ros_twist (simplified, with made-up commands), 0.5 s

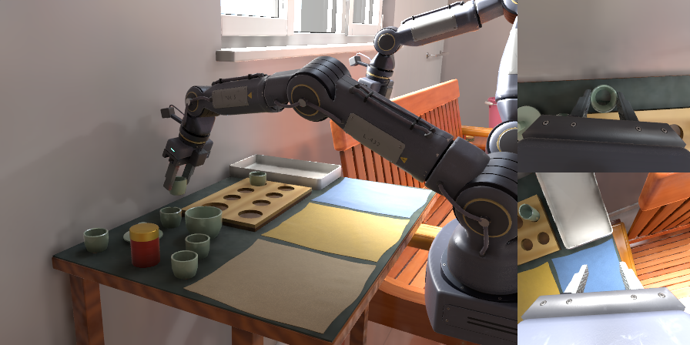R 437 -309 183, 25 -6 -97, -25 -97 -1, 58. L 761 109 70, 44 -5 -90, -13 -99 0, 46. Base. Camera 31 1024 411, 47 -84 -27, -87 -49 0

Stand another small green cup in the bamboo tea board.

right_twist: {linear: {x: 0.000, y: 0.000, z: 0.000}, angular: {x: 0.00, y: 0.00, z: 0.00}}
right_gripper: {position: 0.058}
left_twist: {linear: {x: -0.080, y: -0.136, z: 0.020}, angular: {x: 0.00, y: 0.00, z: -0.02}}
left_gripper: {position: 0.041}
cmd_vel: {linear: {x: 0.000, y: 0.000}, angular: {z: 0.000}}
